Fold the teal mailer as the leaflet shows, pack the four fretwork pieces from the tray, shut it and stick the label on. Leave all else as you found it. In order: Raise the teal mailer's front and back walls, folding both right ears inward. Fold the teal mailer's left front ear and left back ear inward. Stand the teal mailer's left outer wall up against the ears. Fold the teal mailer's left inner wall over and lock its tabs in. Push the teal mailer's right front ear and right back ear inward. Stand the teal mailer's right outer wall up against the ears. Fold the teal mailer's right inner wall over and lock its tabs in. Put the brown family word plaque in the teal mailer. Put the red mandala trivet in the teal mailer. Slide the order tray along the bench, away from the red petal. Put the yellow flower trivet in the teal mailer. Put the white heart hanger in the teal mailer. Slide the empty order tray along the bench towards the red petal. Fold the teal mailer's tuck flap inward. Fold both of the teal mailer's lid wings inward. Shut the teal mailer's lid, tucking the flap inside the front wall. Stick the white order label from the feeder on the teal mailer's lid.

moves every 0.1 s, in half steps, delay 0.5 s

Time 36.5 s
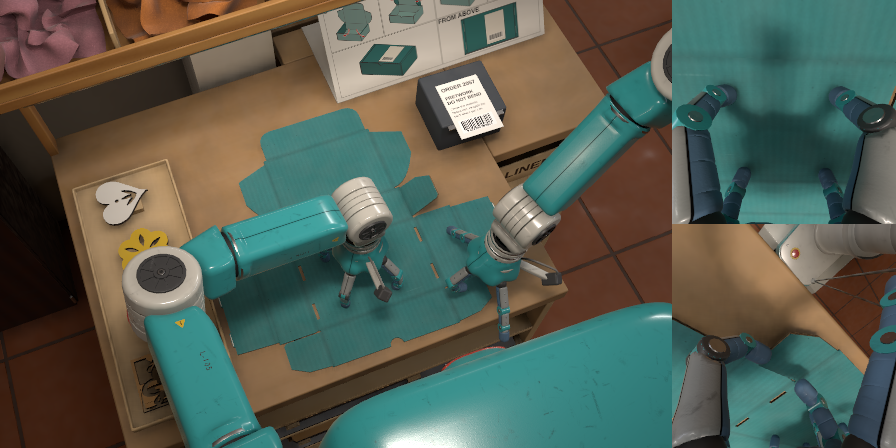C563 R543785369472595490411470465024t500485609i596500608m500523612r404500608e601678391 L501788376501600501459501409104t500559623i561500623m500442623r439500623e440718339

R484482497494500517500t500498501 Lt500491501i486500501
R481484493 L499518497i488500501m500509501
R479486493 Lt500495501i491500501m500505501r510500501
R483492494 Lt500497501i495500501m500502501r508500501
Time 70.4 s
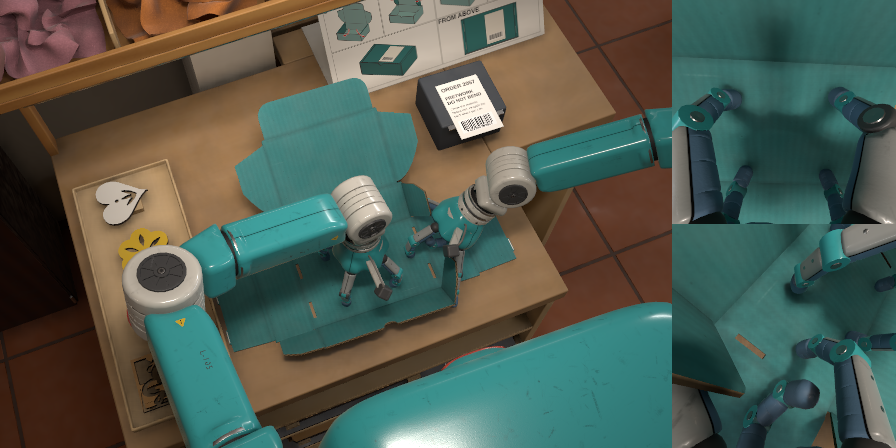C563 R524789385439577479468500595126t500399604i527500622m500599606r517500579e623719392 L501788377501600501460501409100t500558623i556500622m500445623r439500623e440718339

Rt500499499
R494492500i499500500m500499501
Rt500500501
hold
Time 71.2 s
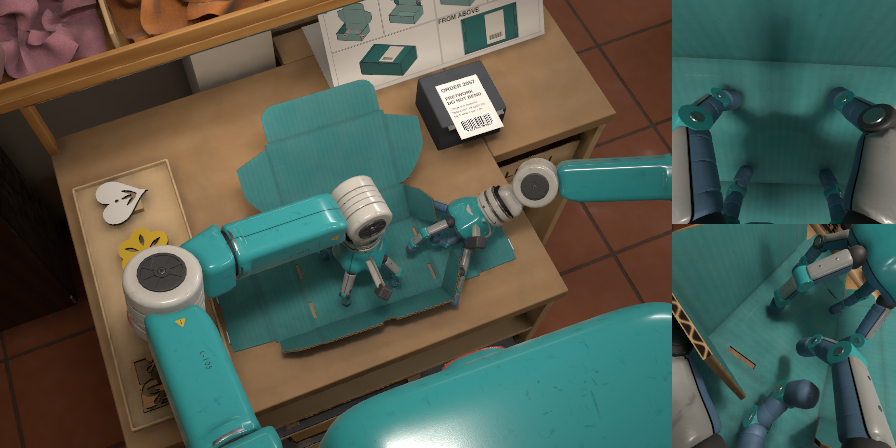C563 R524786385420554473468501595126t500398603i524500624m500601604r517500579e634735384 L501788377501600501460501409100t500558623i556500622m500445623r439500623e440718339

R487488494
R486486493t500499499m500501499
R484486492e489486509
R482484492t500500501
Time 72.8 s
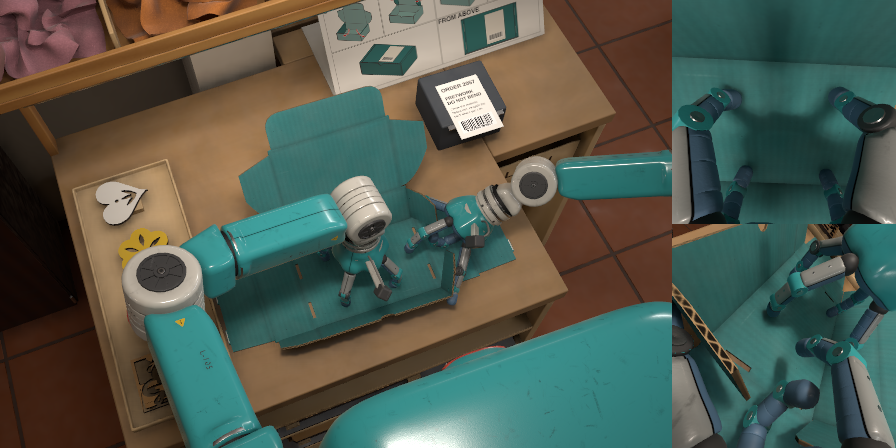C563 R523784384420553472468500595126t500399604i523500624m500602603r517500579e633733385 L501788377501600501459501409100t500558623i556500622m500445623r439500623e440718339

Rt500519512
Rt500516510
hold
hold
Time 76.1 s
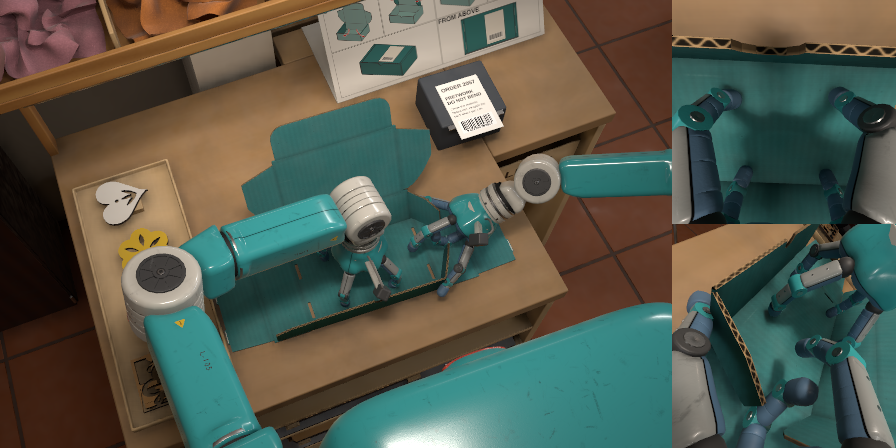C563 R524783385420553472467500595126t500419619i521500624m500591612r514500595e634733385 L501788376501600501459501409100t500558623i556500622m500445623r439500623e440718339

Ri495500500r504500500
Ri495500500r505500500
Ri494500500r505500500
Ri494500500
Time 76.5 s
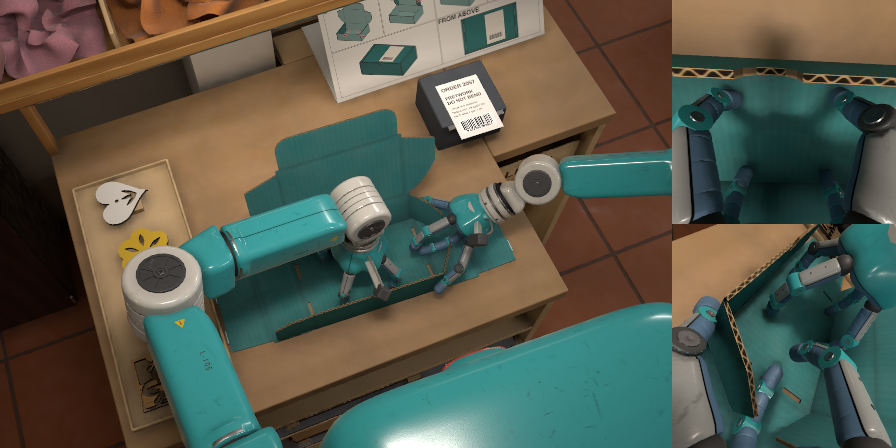C563 R524783385420554473468500595126t500426620i514500623m500587615r490500623e634733385 L501788376501600501459501409100t500558623i556500622m500445623r439500623e440718339

Ri494500500
Rt500521503i493500495m500479510r507500495
Rt500528503i486500490m500470512r516500489
Rt500532502i480500484m500460513r522500483
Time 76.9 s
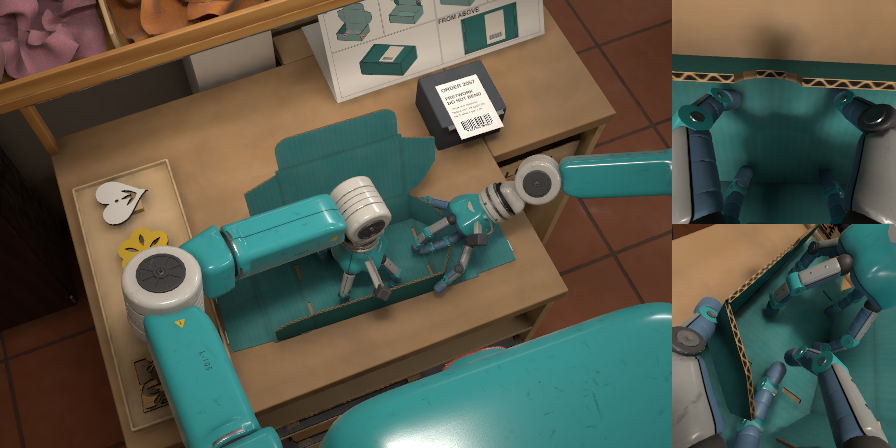C563 R524783385420554473468500595126t500426620i508500624m500587615r495500624e634733385 L501788376501600501459501409100t500558623i556500622m500445623r439500623e440718339

R489498501t500528502
Rt500526502i481500486m500469509r520500485
hold
hold
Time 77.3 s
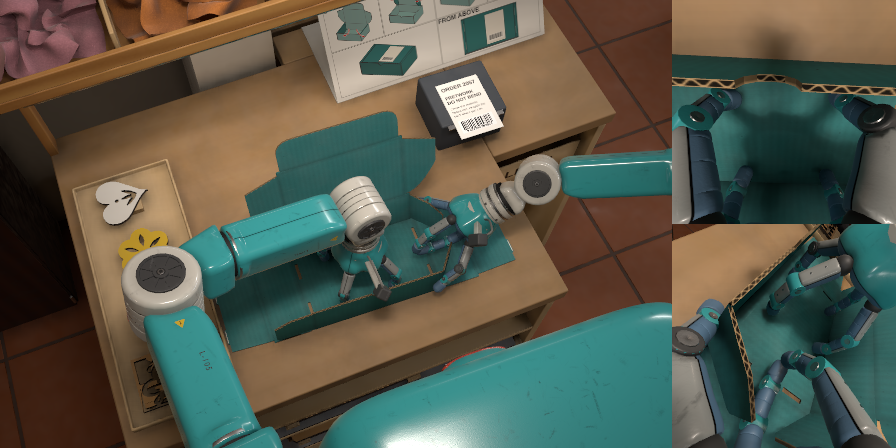C563 R524783384420554473468500595126t500432621i506500623m500583617r497500623e634732385 L501788376501600501459501409100t500558623i556500622m500445623r439500623e440718339

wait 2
R489498502t500526502m500470509
R489498502499498502500
hold
Rm500471509
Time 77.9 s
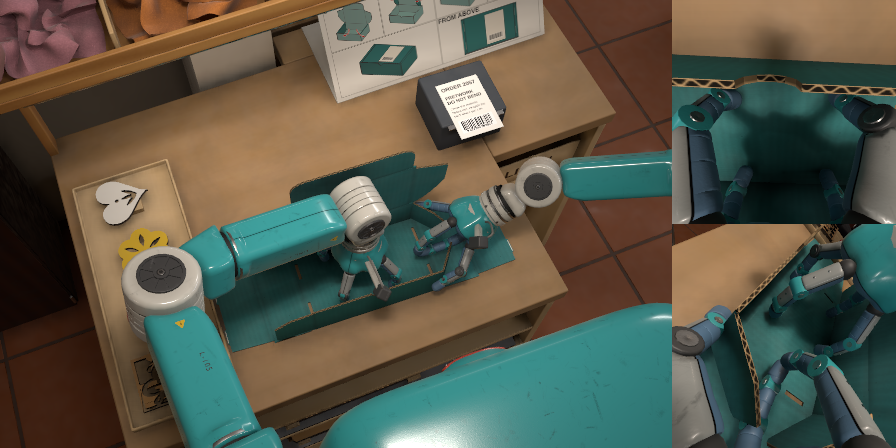C563 R524783384420554473468500595126t500435621i505500622m500579620r497500622e634732385 L501788376501600501459501409100t500558623i556500622m500445623r439500623e440718339

hold
R487498502499500502500
Rt500527502m500472509
R487498502499498502500
hold
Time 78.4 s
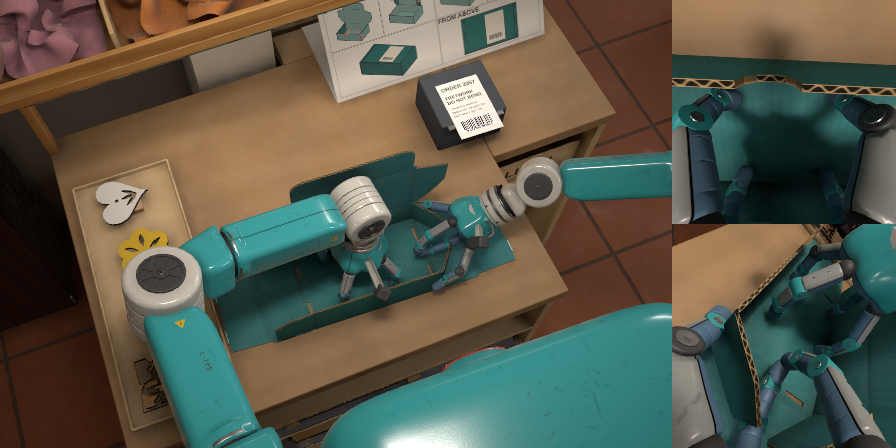C563 R524783384420553473468500595126t500435621i505500622m500579620r497500622e634733385 L501788376501600501459501409100t500558623i556500622m500445623r439500623e440718339

Rm500473509
hold
hold
R503496510m500474509r520500486 L517524500
R518496515500496500500 L532524505498498499500
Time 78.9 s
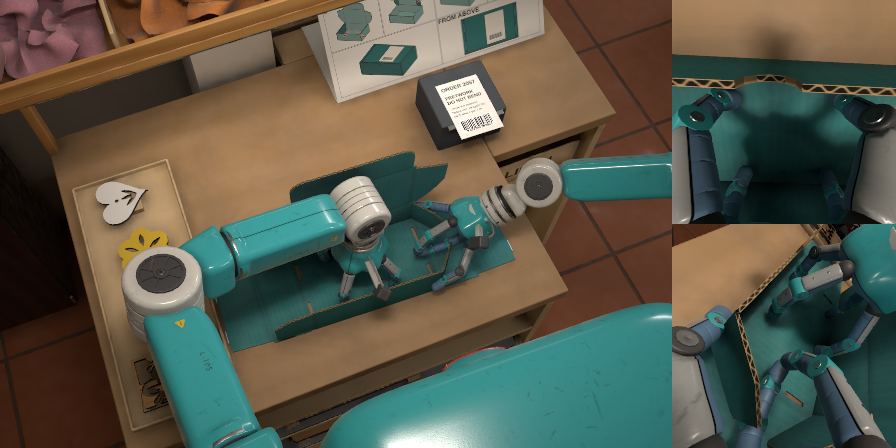C563 R524783384419552473468500595126t500435621i505500622m500579619r497500622e635734384 L501788376501600501459501409100t500558623i556500622m500445623r439500623e440718339

R531498519m500475509 L544522509
R540498520 L546522507500498500500
R540498520500498500500 L544520507500498500500
R538498519500496500500m500475509r519501487 L542520508498496499500
R540498520r519501487 L542518508
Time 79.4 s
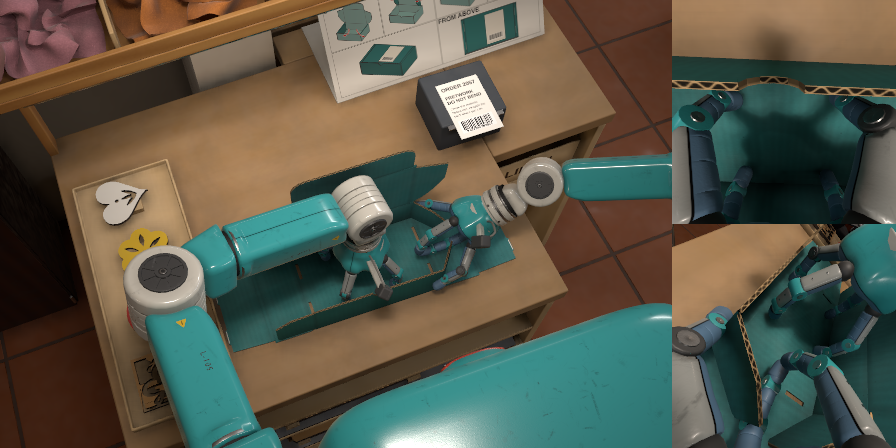C563 R525783385419552472467500594126t500436622i505500622m500581619r497500623e636734384 L503788377502600500460501408101t500559623i554500622m500445623r437500622e442718340

R538498519500498500500r519502487 L538518507500498500500r506500501
R525498513r519502487 L525518502
Rr519502487 L511518498
Rt500524501r519502487
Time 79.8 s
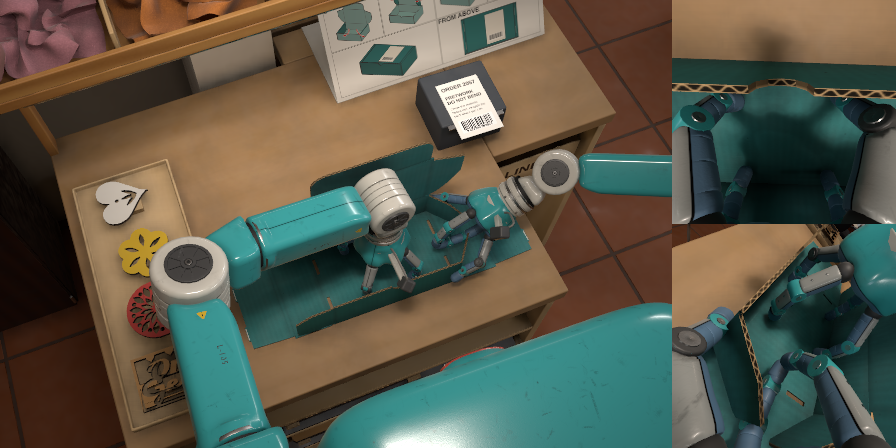C563 R533783388420552470465500594126t500437622i505500622m500581619r497500623e642735381 L511788380502600500462501408102t500560623i553500622m500444623r437500622e450719344

Rr519503487
Rr519503487 L502512494t500492500i498500501m500506500r510500501
Rr518503488 L494480492499504502500t500482500i484500500m500520499r524500501
Rr518504488 L484446486499506502500t500471498i468500496m500536495r540500497
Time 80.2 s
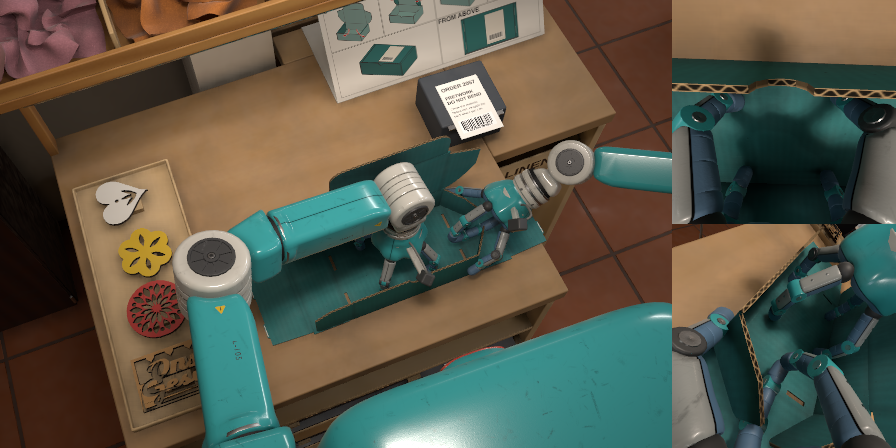C563 R538783390421552469464500593126t500437622i505500622m500581619r497500623e645735379 L516788382502600500463501407102t500560623i553500623m500444623r437500622e454719345

R504500501500500500500m499474509r518504488 L474428483t500468494i458500488m500543487r546500489e462466493
Rr519504487 L468434476t500473492i465500486m500535486r537500486
Ri482500487r518505487 L466442476t500516502i517500504m500482504r484500503
Rm499475508r518505487 L462444474500498500500t500517505i526500509m500473510r475500508
Rm499475508r518505488 L463462472500488494500t500512504i522500508m500477508r478500507
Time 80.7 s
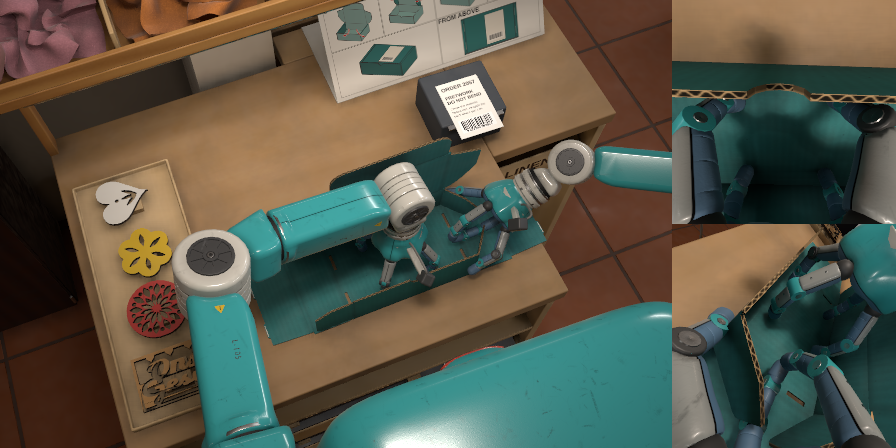C563 R538783390420552469464500593126t500438622i505500622m500580619r497500623e645734379 L515785381501600500461500408078t500547623i545500623m500456623r452500623e452716345

Rm499476508r518506488 L476486483t500504501i513500502m500487502r487500502
Rm499476508r518506488 Li507500500
Rm499476508r518506488
R502498501m499476508r517506488 Lr498500500
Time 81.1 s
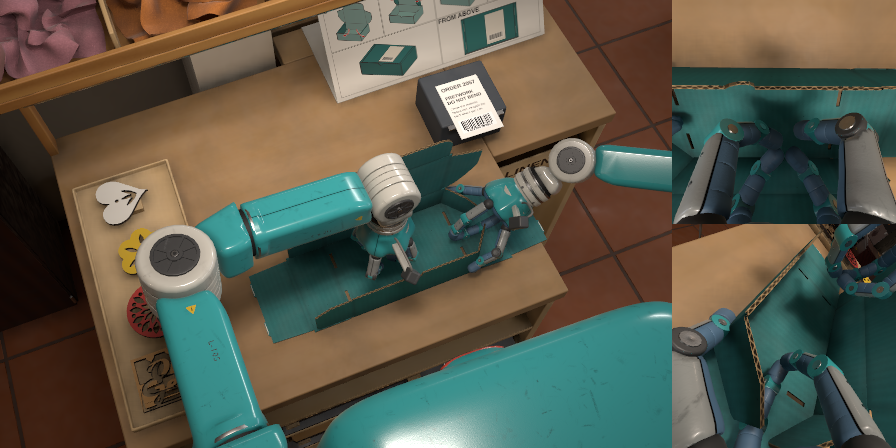C563 R538783391420552469464500593126t500438622i505500622m500580619r497500623e645734379 L508772376501600500461501408040t500532621i522500619m500479619r478500620e442709342

Rm499476508r517507488 Lt500501500
Rm499475508r517507489 Lm500499500
Rm499475508r517507488 L501498498
Rm498475508r518507488
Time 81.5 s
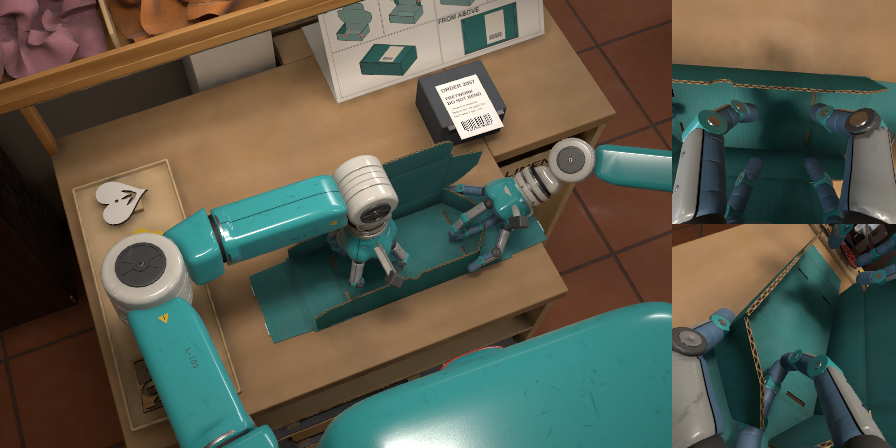C563 R538782391420552469464500593126t500438622i505500622m500579620r497500623e645734379 L504769373504600501465502406068t500541623i541500623m500460623r459500624e437709339

Rm498476508r518507488 L493496495501496498500
Rm498476508r518507488 L472488482503482491500
Rm498476507r518507488 L448482467503466484500
R501500498m498476507r518506488 L428482456503456478500
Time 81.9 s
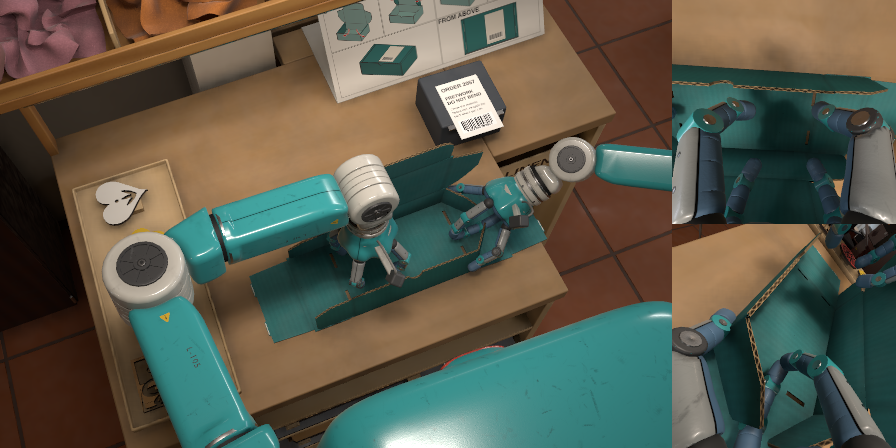C563 R538782391420552469464500593126t500439622i504500622m500578620r497500623e645734379 L504769373504600500465502406069t500542623i542500623m500459623r458500624e437709339

Rm498476507r518506488 L426486457503454472500
Rm498477507r518506488 L435502473502458463500
Rm498477507r518506488 L447518488502466458500
Rm498477508r518506488 L451526494501470456500
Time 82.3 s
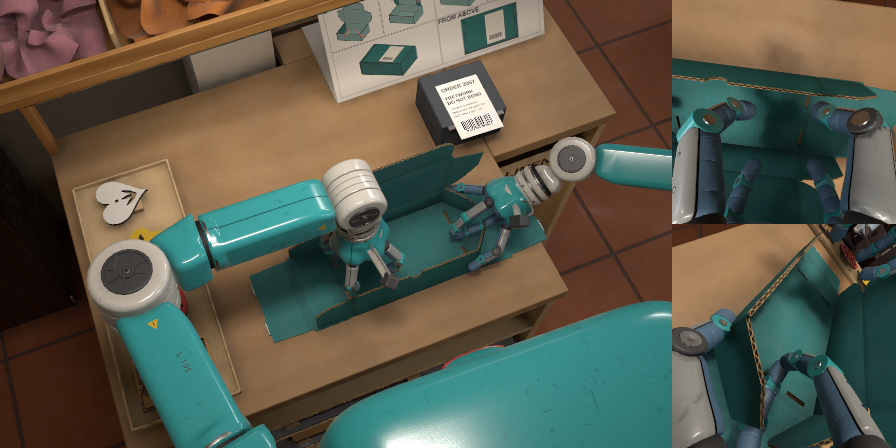C563 R538782391420552469464500593126t500439622i505500622m500578620r497500623e645734379 L496766368512599504483506402070t500542623i542500623m500459623r458500624e429709334

Rm498477508r518506488 L453524496501470454500
Rm498477508r518506488 L451524496503470454500
Rm498476508r518506488 L457522496502472463500
Rt499522501m498476508r518506488 L475512498501484479500
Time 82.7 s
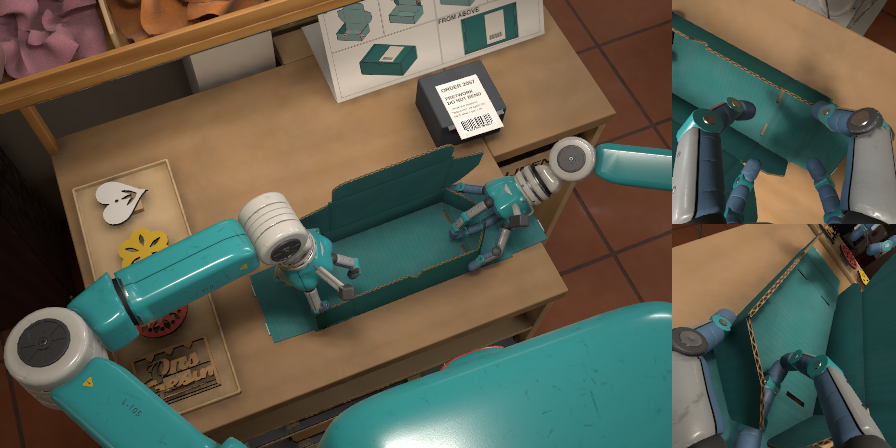C563 R538782391420552469464500593125t500439622i505500622m500577620r497500623e645734379 L484767364533594511512508401070t500542623i542500623m500459623r458500624e410713312

Rt499522501m498477508r518506488 L494502500
Rt499522501m498477508r518506488
Rt499522501m498476508r518506488 L501498498500500500500
Rt499522501m498476508r518506488 Lt500515500i511500500m500486500r512500500
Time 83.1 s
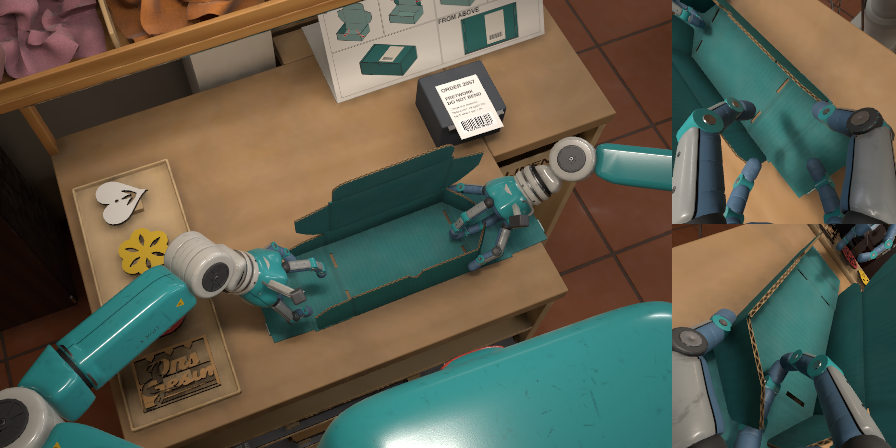C563 R538782391420552469464500593126t500439622i505500622m500578620r497500623e645734379 L474772363558578523535501406070t500542623i542500623m500459623r458500624e402720292

Rt499522501m498476508r519506488 Lt500511501m500487500r506500502
Rt499522501m498476508r519506488 L500498500t500519498m500484499r514500498
Rt499522501m498476507r519506487 Lt500520496m500484497r515500496
Rt499522501m498476508r519506487 Lt500518496m500484497r515500496
Rt499522501m498476508r519506487 Lt500513497m500484496r515500495
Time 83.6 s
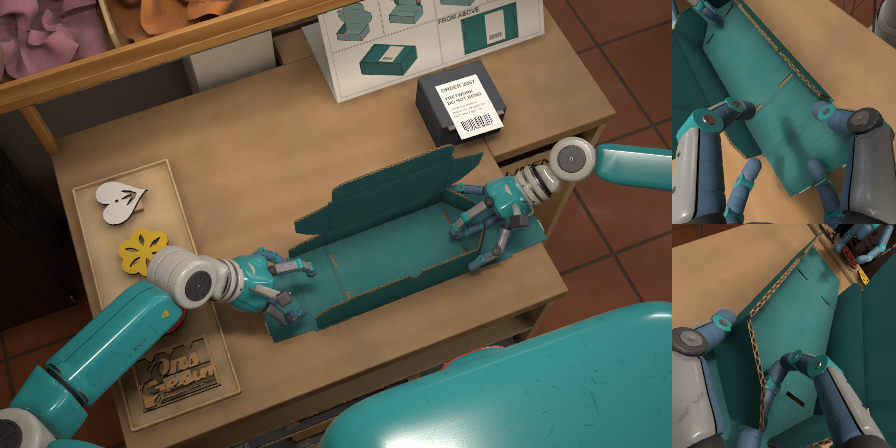C563 R538782391420552469464500593126t500439622i505500622m500578620r497500623e645734379 L474773363560577524537500407071t500542623i542500623m500458623r458500624e402721291

Rt499522501m498477507r519505487 Lt500509497m500487496r514500493
Rt499522501m498476508r519505487 Lt500508497m500489496r514500493
Rt499522501m498476508r519505487 Lt500507497m500492497r513500492
Rt499522501m498477508r519505487 Lt500506498m500494498r512500491
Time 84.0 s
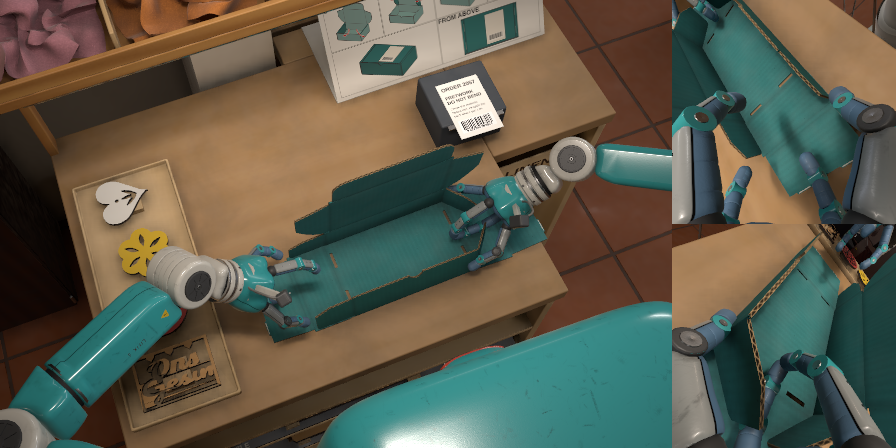C563 R538782391420552469464500593125t500439622i504500622m500578620r497500623e645734379 L473773363560577524537500407115t500567621i552500623m500438622r475500622e402721291

Rt499522501m498476508r519505487 Lt500505498m500495498r511500490
Rt499521501m498476508r519505487 Lt500505498m500495498r511500490
Rt499521501m498476508r519505487 Lt500505498m500495498r510500489
Rt499521501m498476508r519505487 L504504501501500496500t500505497m500496498r509500489
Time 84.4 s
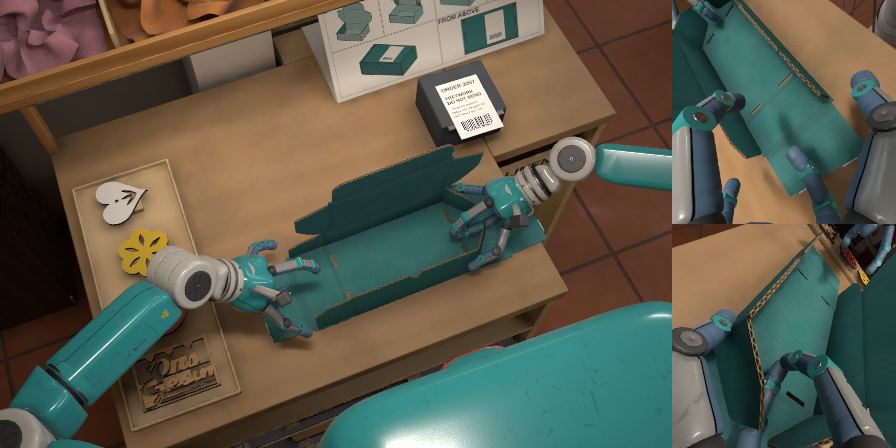C563 R538782391420552469464500593125t500439622i504500622m500578620r497500623e645734379 L473773363560577524537500407126t500580617i552500623m500421617r493500614e402721291

Rt499521501m498476508r519505487 L511520510506500483500t500505497m500496498r508500489
Rt499521501m498476508r519505487 L519534519510502470500t500505496m500496498r507500488
Rt499521501m498476508r519505487 L521540524514502465500t500504497m500496498r506500488
Rt499521501m498476508r519505487 L522536522513500469500t500503498m500496498r504500490
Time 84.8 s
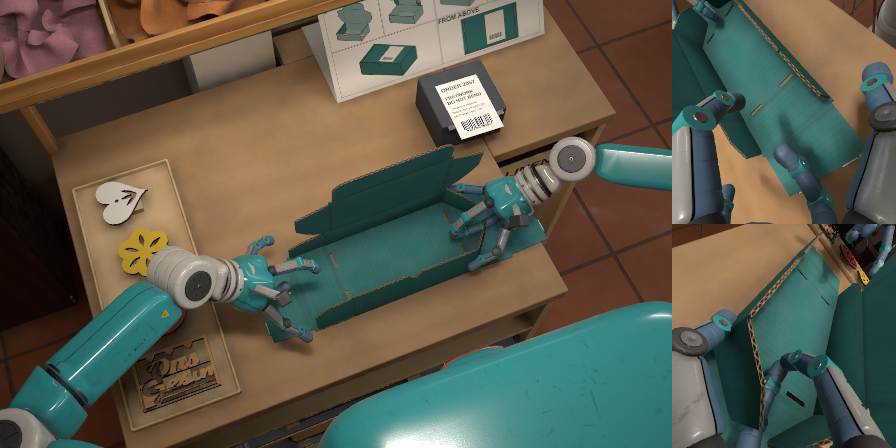C563 R538782391420552469464500593126t500439622i504500622m500578620r497500623e645734379 L474773363560577524537500407126t500586615i552500623m500416615r505500603e402721291

Rt499521501m498476508r519505487 L524524517507500481500r502500492
Rt499521501m498476508r519505487 L526512511503500492500
Rt499521501m498476508r519505487 L526506509503500497500r500500497
Rt499521501m498476508r519505487 L523506508503500497500
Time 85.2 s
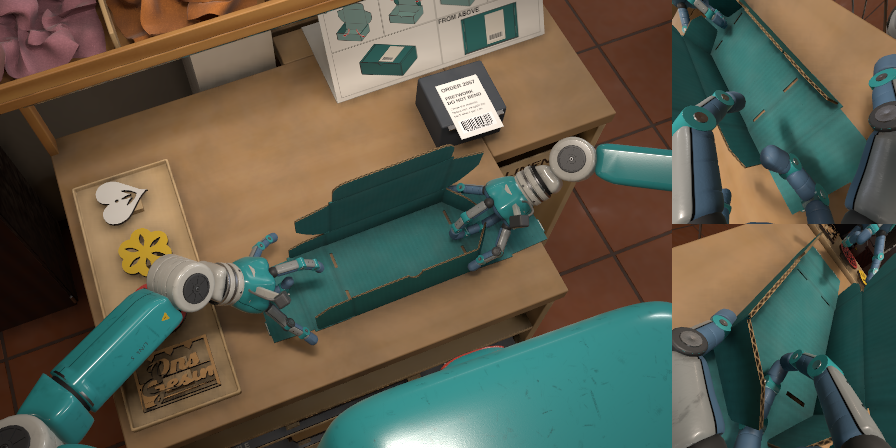C563 R538782391420552469464500593126t500439622i504500622m500578620r497500623e645734379 L477778366571565527536500407126t500593611i553500623m500411613r515500589e405732289

Rt499521502m498476508r519505487 L513502505
Rt499521501m498476507r519505486
Rt499521501m498476508r519505487
Rt499521501m498476508r519505487
